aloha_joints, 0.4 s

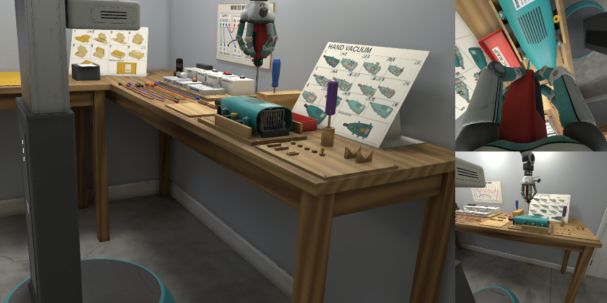R joints 24 26 114 1 39 -128, 503 -192 1086, 1 1 -100, -23 97 0, 37, tips 0 -30 145, 20 -8 145, 13 21 145, -19 18 145, -30 -13 146. Torso joints 856. Base. Camera -278 -1449 1179, 47 84 -27, 88 -47 4
[0.415, 0.452, 1.993, 0.014, 0.689, -2.228, 0.23, 0.000, -0.030, 0.145, 0.020, -0.008, 0.145, 0.013, 0.021, 0.145, -0.019, 0.018, 0.145, -0.030, -0.013, 0.146, 0.856, 0.000, 0.000, 0.000]

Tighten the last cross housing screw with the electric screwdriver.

[0.400, 0.526, 1.945, 0.011, 0.653, -2.146, 0.14, -0.002, 0.014, 0.112, -0.025, -0.002, 0.104, -0.008, -0.014, 0.113, 0.009, -0.022, 0.100, 0.025, 0.008, 0.087, 0.856, 0.000, 0.000, 0.000]
